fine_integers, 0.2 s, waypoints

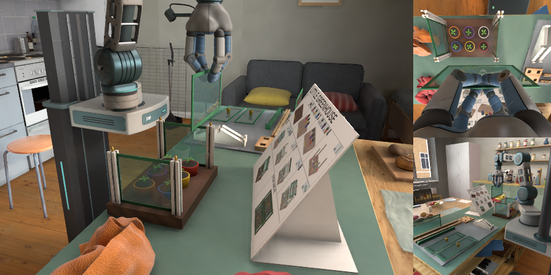R 504 -258 1103, 0 0 -100, 65 76 0, 4, tips 0 -12 156, 12 0 156, 0 11 157, -11 0 157. Base. Camera 795 -989 1234, -35 87 -35, 93 38 1
50425,-25824,110310,10844,29461,34,414,0,-1223,15564,1201,0,15639,0,1092,15678,-1075,0,15655,0,0,0

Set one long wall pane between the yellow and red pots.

49876,-30207,109623,11738,29199,360,0,0,-91,14962,-741,0,14473,0,-938,14425,885,0,14415,6,0,-4
